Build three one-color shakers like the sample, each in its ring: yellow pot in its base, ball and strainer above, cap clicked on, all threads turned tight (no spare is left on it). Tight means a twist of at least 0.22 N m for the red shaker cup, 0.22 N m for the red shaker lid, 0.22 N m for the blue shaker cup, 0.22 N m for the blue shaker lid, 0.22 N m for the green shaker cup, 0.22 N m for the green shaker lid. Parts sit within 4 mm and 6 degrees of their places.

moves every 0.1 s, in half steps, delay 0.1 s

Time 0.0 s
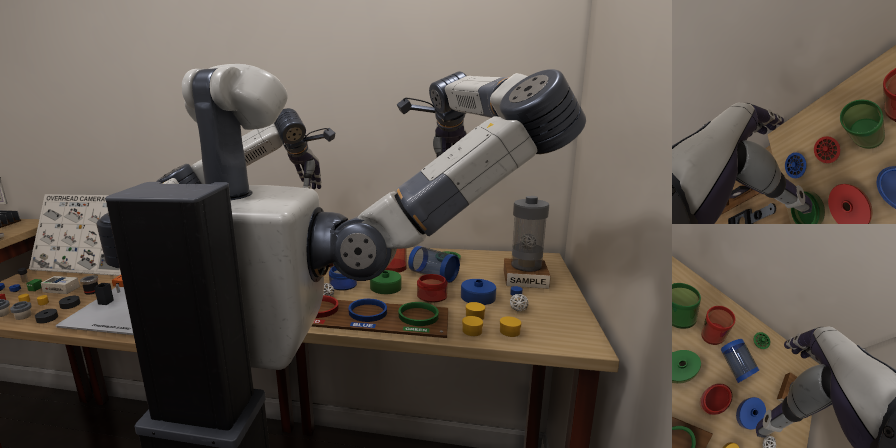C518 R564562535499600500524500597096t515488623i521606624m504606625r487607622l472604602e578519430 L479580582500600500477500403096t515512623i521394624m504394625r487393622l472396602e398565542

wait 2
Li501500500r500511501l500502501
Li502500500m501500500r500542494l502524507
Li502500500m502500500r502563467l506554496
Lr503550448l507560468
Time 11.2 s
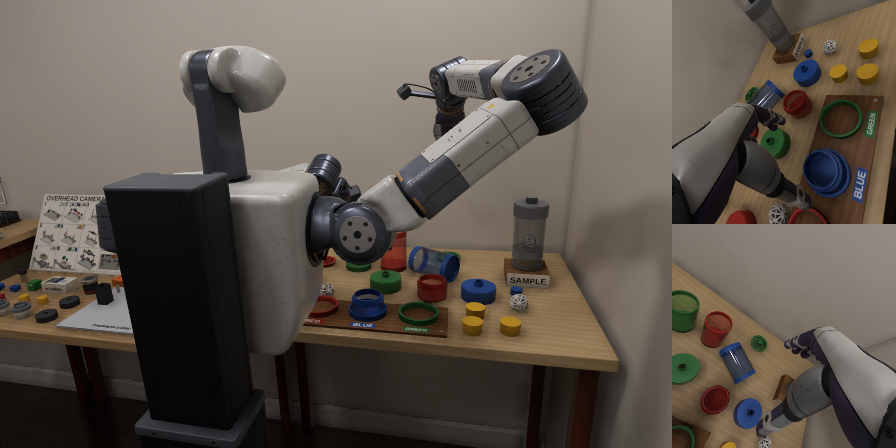C518 R564553534499600500524500597096t515488623i521606624m504606625r487607622l472604602e578512430 L515601511500600500415500448096t515509624i523397625m506397625r490460566l479461560e423575538

R500452500e498452501 L500452500e500452500
R500456500e500456500 L500456500e500454500
R500456500e500458500 L500458500e500456500
R500460500e500458500 L500460500e500460500
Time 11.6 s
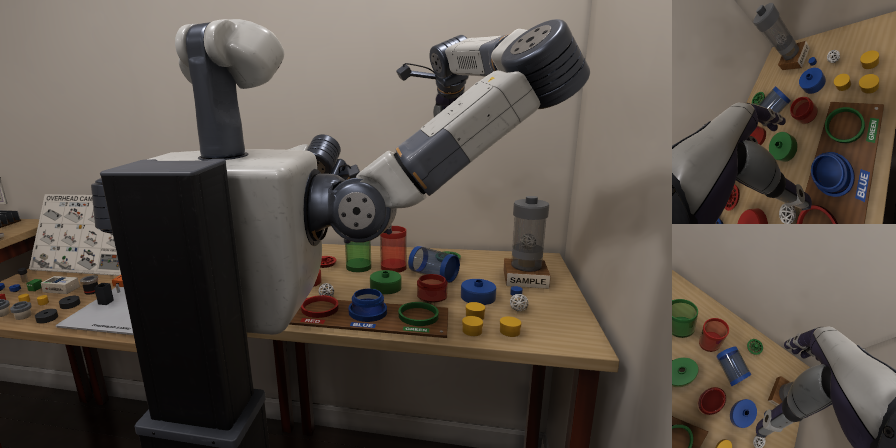C518 R564543535500600500524500597096t515488623i521606624m504606625r487607622l472604602e578503430 L515591511500600500415500448096t515509624i523397625m506397625r490460566l479461560e424565538

R500460500e500458500 L500460500e500460500
R500458500e500458500 L500458500e500458500
R500458500e500458500 L500458500e500458500
R500458500e500458500 L500456500e500456500
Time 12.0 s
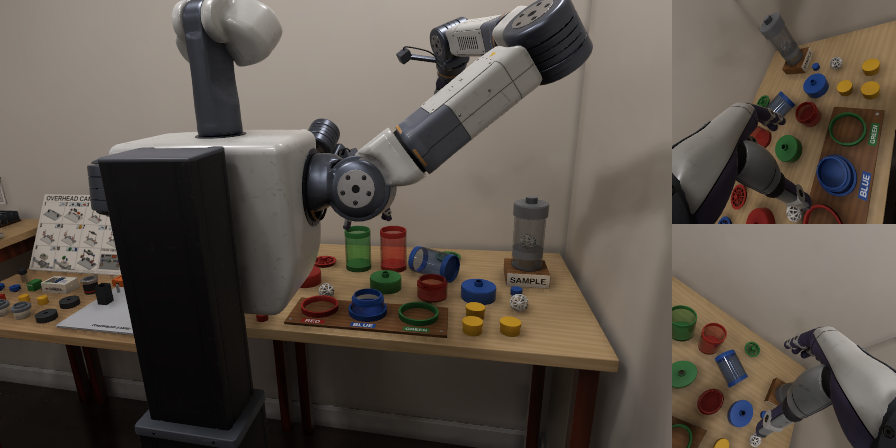C518 R564534535499600500524500597096t515488623i521606624m504606625r487607622l472604602e578494430 L515582511500600500415500448096t515509624i523397625m506397625r490460566l479461560e424556538

R500460500e500458500 L500460500e500458500
R500462500e502460499 L500462500e500460500
R500470500e504460499 L500470500e497464499
R500482500e502472499 L500482500
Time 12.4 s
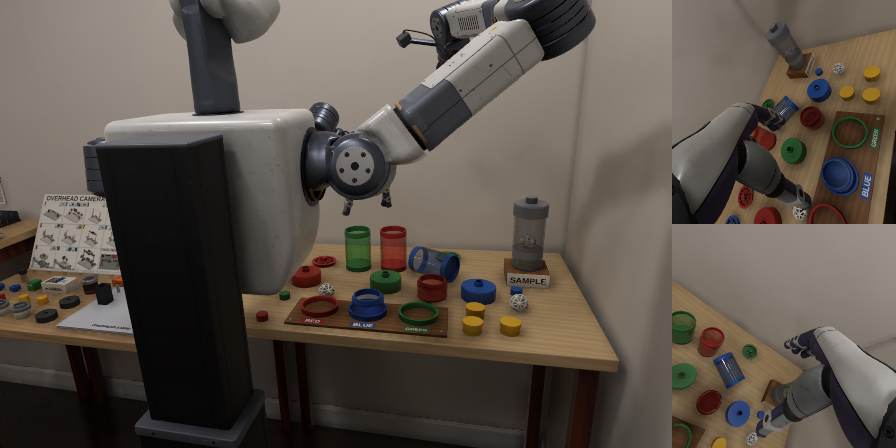C518 R564526535499600500524500597096t515488623i521606624m504606625r487607622l472604602e578486430 L515574511500600500415500448096t515509624i523397625m506397625r490460566l479461560e424548538

Re502488499 L500494500
hold
hold
hold
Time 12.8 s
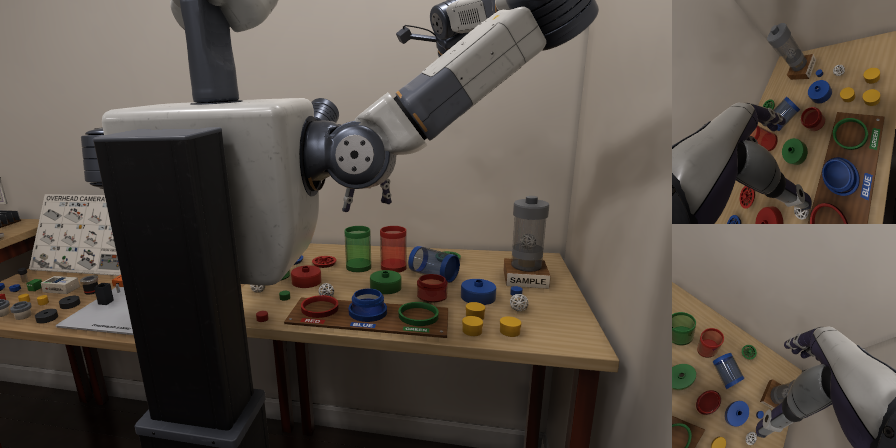C518 R564525535499600500524500597096t515488623i521606624m504606625r487607622l472604602e578482430 L515573511500600500415500448096t515509624i523397625m506397625r490460566l479461560e423545538

hold
B500500499
B500500490
B500500473
B500500456
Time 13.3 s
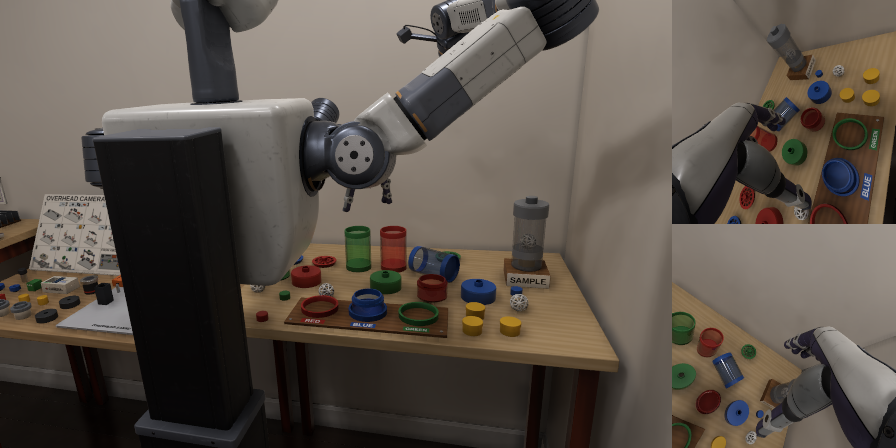C518 R565525533500600500525500597096t515488623i521606624m504606625r487607622l472604602e578482428 L516573510500600500414500449096t515509624i523397625m506397625r490460566l479461560e425545538

B500500444
B500500440
B500500445
B500500455
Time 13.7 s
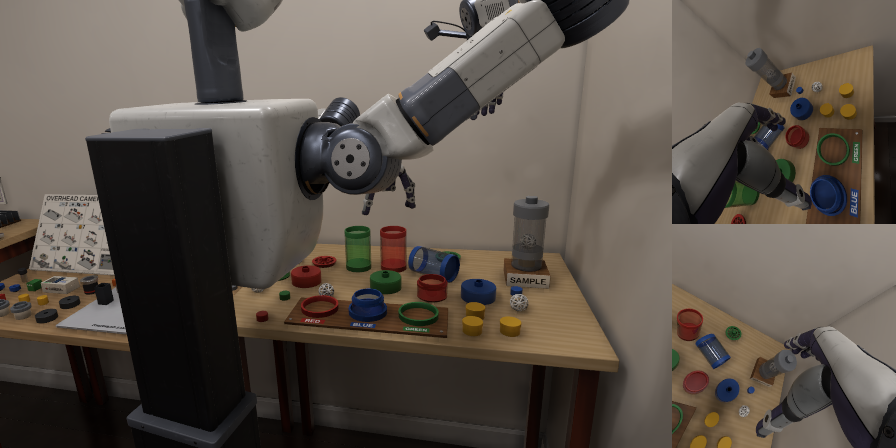C518 R581525514499600500540500592096t515488623i521606624m504606625r487607622l472604602e577482408 L529573499500600500407500463096t515509624i523397625m506397625r490460566l479461560e442545541

B500500470
B500500488
hold
hold
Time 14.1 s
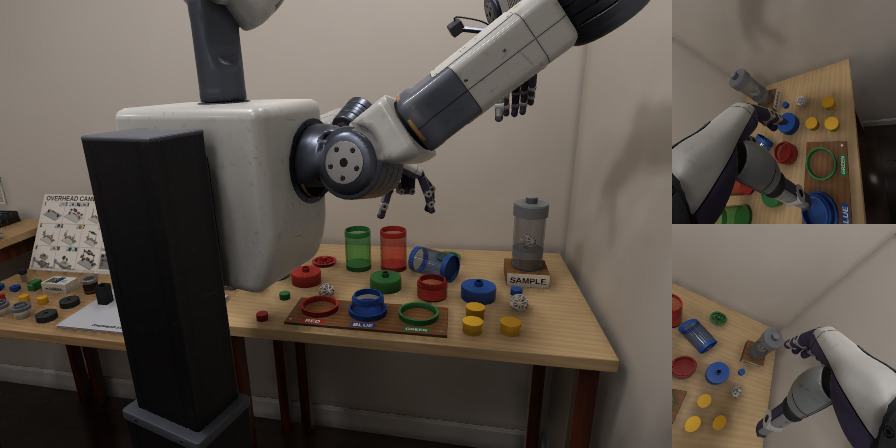C518 R589525501499600501548500588096t515488623i521606624m504606625r487607622l472604602e575482396 L535573491500600500404500472096t515509624i523397625m506397625r490460566l479461560e454545541

hold
hold
hold
hold
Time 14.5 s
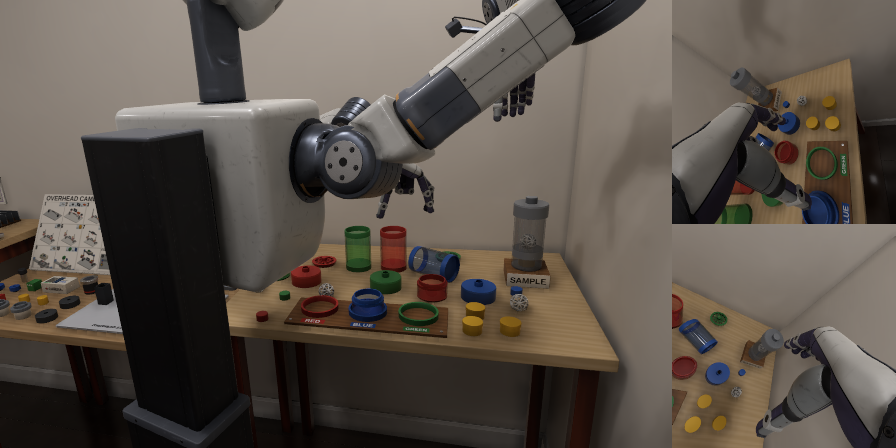C518 R588525502499600500548500588096t515488623i521606624m504606625r487607622l472604602e575482397 L535573491500600500404500472096t515509624i523397625m506397625r490460566l479461560e453545541

hold
L501502502
L506512511
L513528525
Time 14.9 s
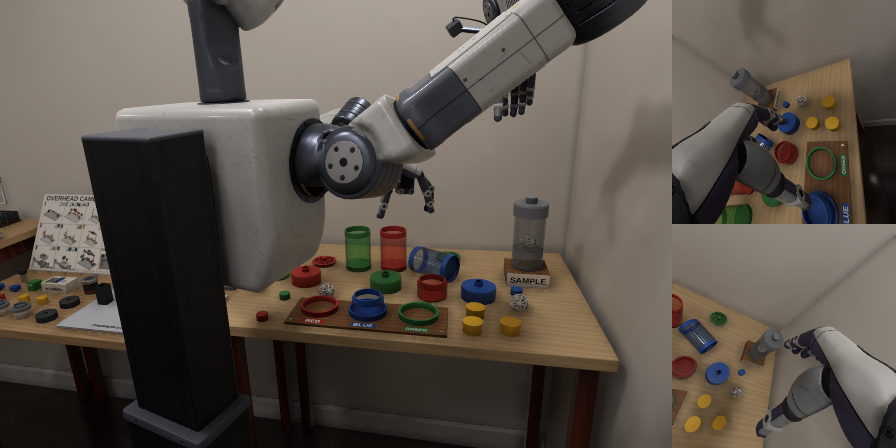C518 R588525502499600500548500588096t515488623i521606624m504606625r487607622l472604602e575482397 L535573491500600500404500472096t515509624i523397625m506397625r490460566l479461560e453545541

L525552546
L536572563
L543584576
L544590580
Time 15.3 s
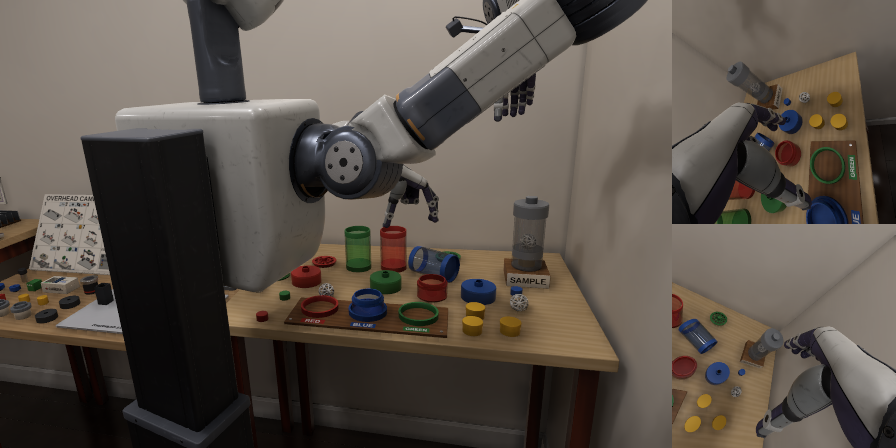C518 R588525501500600500548500588096t515488623i521606624m504606625r487607622l472604602e575482397 L540582499500600500404500472096t515509624i523397625m506397625r490460566l479461560e450550542

L545592582
L545594582e497534491
L545592582e504528488
L546592579
